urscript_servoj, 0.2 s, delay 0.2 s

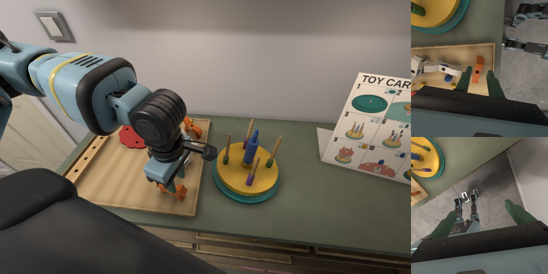R joints 143 55 -69 124 -48 115 -99, 300 -246 364, 0 0 -100, 0 -100 0, 110. L joints 132 48 -108 136 95 -78 -5, 344 183 110, 0 0 -100, -100 1 0, 34. Torso joints 430. Base. Head 23 46. Camera 176 31 490, 64 27 -72, 39 -92 0
servoj([2.4958, 0.9686, -1.2003, 2.1614, -0.8337, 2.0024, -1.7221]) # right
rq_move(0) # right
servoj([2.2964, 0.8431, -1.8860, 2.3789, 1.6504, -1.3679, -0.0803]) # left
rq_move(176) # left
set_torso([0.430])
set_base([0.000, 0.000, 0.0000])
set_head([0.3999, 0.8008])

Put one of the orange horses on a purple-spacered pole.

servoj([2.2804, 0.8393, -1.8951, 2.3773, 1.6286, -1.3614, -0.0769]) # left
